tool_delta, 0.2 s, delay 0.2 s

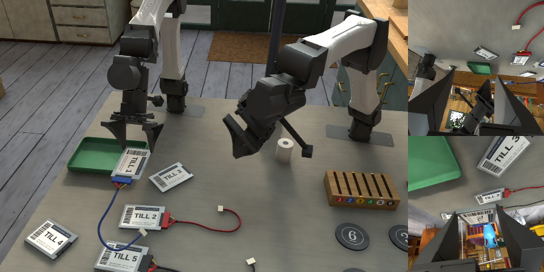R -164 572 685, -8 86 -50, 98 -1 -19, 69. L 95 532 643, -58 74 34, -48 2 -88, 73. Camera 687, 0 62 79, 100 0 0

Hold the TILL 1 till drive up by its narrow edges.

R473478516526498543490 L500500500500500500500
